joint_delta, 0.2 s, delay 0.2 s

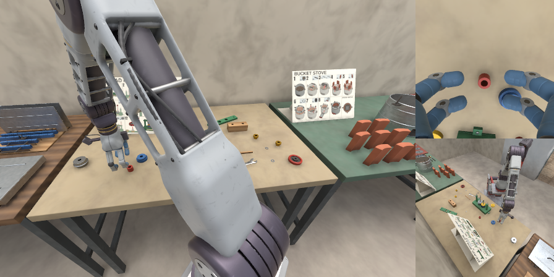R joints 8 32 106 0 42 29, 836 -78 57, 0 0 -100, 80 -60 0, 48, tips 19 -32 130, 18 32 130, -18 32 131, -18 -32 131. Torso joints 344. Head -56 37. Camera 283 118 530, 45 -66 -60, -82 -57 0

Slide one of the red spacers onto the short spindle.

R501503502502493498501t500500500i500500500m500500500r500500500 E501500
